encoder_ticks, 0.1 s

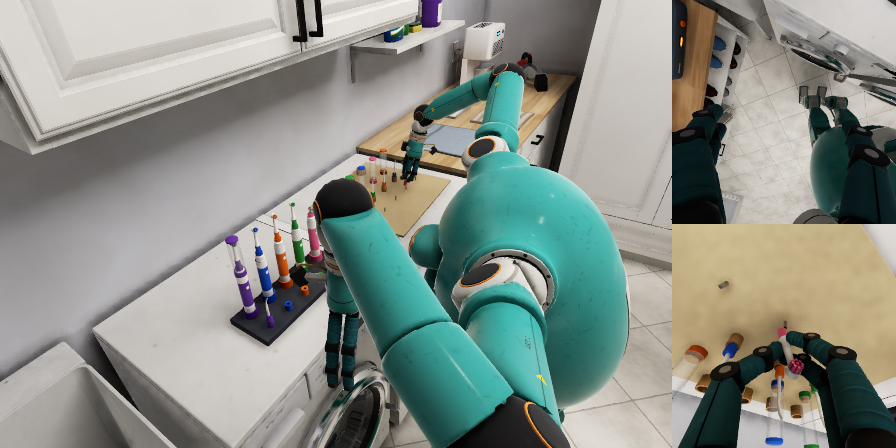R joints 78 124 -102 96 -54 47 40, 291 -635 64, 24 8 -97, -38 92 -2, 0, tips 0 -8 144, 12 10 147, -12 1 143. L joints 69 112 -20 136 -50 100 -34, 246 312 277, 0 1 -100, 0 -100 -1, 126, tips 0 75 145, 12 -74 147, -12 -74 147. Torso joints 465. Base. Camera 120 717 772, 27 -79 -55, -96 -27 -7
2931,3463,890,3145,1431,2587,2503,0,0,-8,144,12,10,147,-12,1,143,2837,3321,1824,3593,1485,3185,1659,126,0,75,145,12,-74,147,-12,-74,147,465,0,0,2048

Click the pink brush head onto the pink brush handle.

2931,3467,894,3147,1430,2591,2504,0,0,1,140,12,-2,141,-12,-2,142,2837,3322,1824,3593,1485,3184,1658,126,0,75,145,12,-74,147,-12,-74,147,465,0,0,2048
